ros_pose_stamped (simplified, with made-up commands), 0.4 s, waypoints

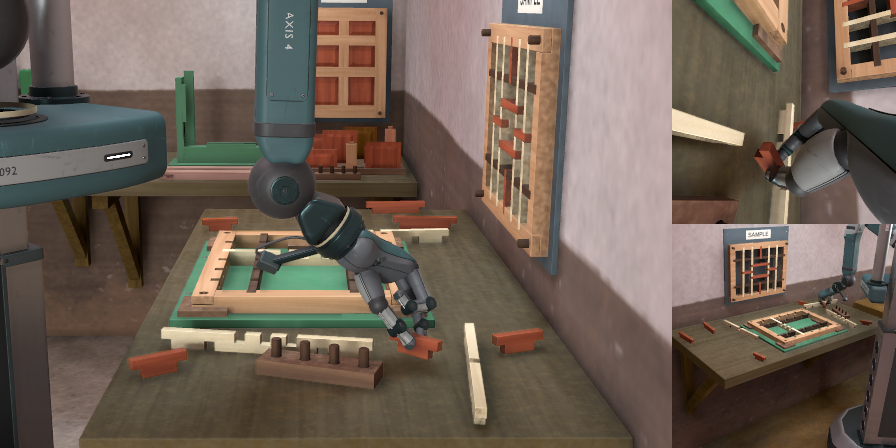R 386 342 39, 55 -5 -83, 10 100 1, 0, tips 16 36 124, 16 58 125, 6 44 70. Base. Camera 983 -524 413, -62 75 -22, 77 64 1
pose: {position: {x: 0.3863, y: 0.3422, z: 0.0390}, orientation: {x: 0.048, y: 0.956, z: -0.011, w: 0.290}}
gripper: {position: 0.0000}
thumb: {thumb_x: 0.0155, thumb_y: 0.0360, thumb_z: 0.1237}
index: {index_x: 0.0161, index_y: 0.0581, index_z: 0.1252}
middle: {middle_x: 0.0063, middle_y: 0.0437, middle_z: 0.0703}
base: {forward: 0.0000, left: 0.0000, turn_left: 0.000}

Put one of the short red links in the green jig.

pose: {position: {x: 0.3864, y: 0.3415, z: 0.0794}, orientation: {x: 0.041, y: 0.955, z: -0.013, w: 0.293}}
gripper: {position: 0.0004}
thumb: {thumb_x: 0.0166, thumb_y: 0.0469, thumb_z: 0.1201}
index: {index_x: 0.0178, index_y: 0.0462, index_z: 0.1212}
middle: {middle_x: 0.0063, middle_y: 0.0438, middle_z: 0.0658}
base: {forward: 0.0000, left: 0.0000, turn_left: 0.001}
